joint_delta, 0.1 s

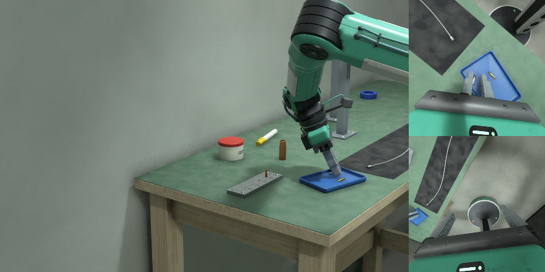R joints 116 12 -91 80 -66 98 -111, 578 24 311, 0 0 -100, 0 -100 0, 110. L joints -40 116 9 96 138 -61 71, 488 483 21, -11 -41 -90, -97 26 0, 18. Torso joints 581. Camera -1054 969 599, 95 -10 -29, -11 -99 -1

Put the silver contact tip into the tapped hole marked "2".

L501498499498499498498500
